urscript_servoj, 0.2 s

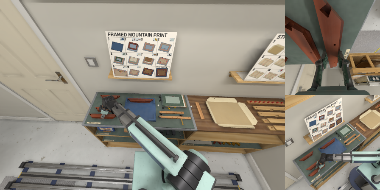R joints -47 82 67 67 20 -64 131, 445 532 49, -1 44 -90, -100 -2 1, 30. Torso joints 664. Base. Head 2 50. Camera 32 173 829, 64 3 -77, 4 -100 0
servoj([-0.8265, 1.4350, 0.067, 0.067, 0.3467, -1.1251, 2.2781])
rq_move(175)
set_torso([0.664])
set_base([0.000, 0.000, 0.0000])
set_head([0.0418, 0.8734])

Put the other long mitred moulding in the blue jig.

servoj([-0.7634, 1.4877, 0.075, 0.075, 0.4264, -1.3800, 1.9968])
rq_move(255)
